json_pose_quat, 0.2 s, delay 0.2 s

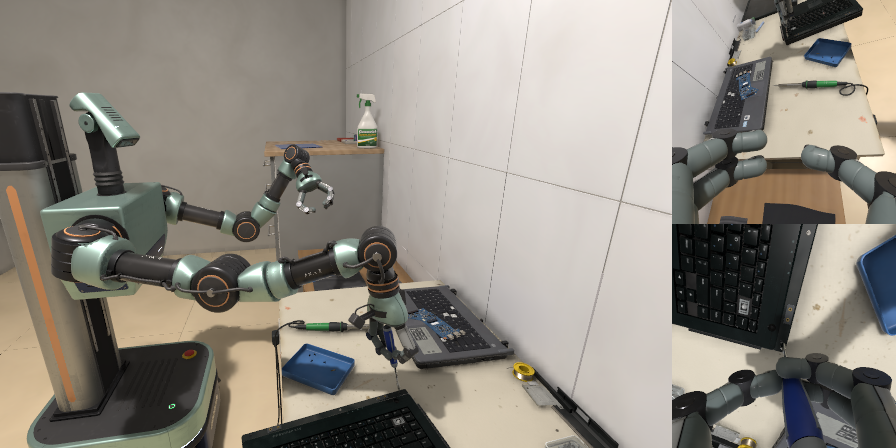R 698 -455 108, 15 -8 -99, -42 90 -14, 0, tips 0 -9 127, 12 2 128, -12 13 132. L 626 93 271, 25 -71 -66, -93 0 -36, 26, tips 0 22 130, 12 -21 131, -12 -21 131. Camera 485 -1007 575, 16 94 -30, 98 -17 -1
{"right": {"position": [0.698, -0.455, 0.108], "rotation": [0.066, -0.218, 0.972, -0.055], "gripper": 0.000, "thumb": [0.000, -0.009, 0.127], "index": [0.012, 0.002, 0.128], "middle": [-0.012, 0.013, 0.132]}, "left": {"position": [0.626, 0.093, 0.271], "rotation": [0.146, 0.591, -0.693, 0.386], "gripper": 0.026, "thumb": [0.000, 0.022, 0.130], "index": [0.012, -0.021, 0.131], "middle": [-0.012, -0.021, 0.131]}}

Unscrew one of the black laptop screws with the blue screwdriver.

{"right": {"position": [0.695, -0.458, 0.099], "rotation": [0.036, -0.502, 0.860, -0.078], "thumb": [0.000, 0.004, 0.119], "index": [0.012, -0.005, 0.123], "middle": [-0.012, -0.006, 0.122]}, "left": {"position": [0.626, 0.092, 0.271], "rotation": [0.146, 0.592, -0.693, 0.385], "gripper": 0.027}}
